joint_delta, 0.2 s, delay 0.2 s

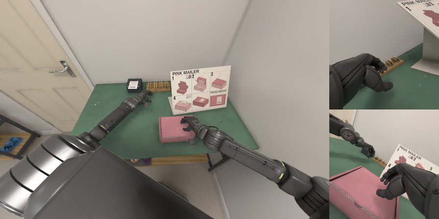R joints 56 29 -89 110 14 -38 69, 446 95 127, 9 43 -90, 72 59 36, 21, tips 13 22 105, 18 56 105, 3 56 105, -11 57 102, -23 59 92. L joints 3 40 -5 89 23 -21 40, 582 399 84, 55 -19 -81, -81 -34 -48, 34, tips 13 -16 105, 18 -63 105, 3 -63 106, -11 -63 102, -23 -64 92. Torso joints 832. Base. Head 28 50. Camera 121 38 647, 56 30 -77, 47 -88 0

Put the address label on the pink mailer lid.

R533501486480546537475501t500500500i500500500m500500500r500500500l500500500 L526385653356315657425501t500500500r500500500l500501500 B500500500
